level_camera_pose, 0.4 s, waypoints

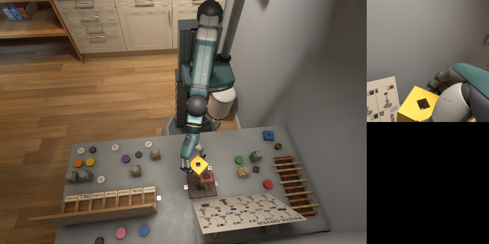R 77 745 246, 37 83 -42, -69 -5 -72, 51, tips 16 11 124, 21 77 126, 4 77 125. Base. Camera 1115, 3 86 51, 100 -3 0
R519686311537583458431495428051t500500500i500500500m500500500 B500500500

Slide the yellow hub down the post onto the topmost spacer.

R532689313540585467439498421036t501514499i500490499m500494499
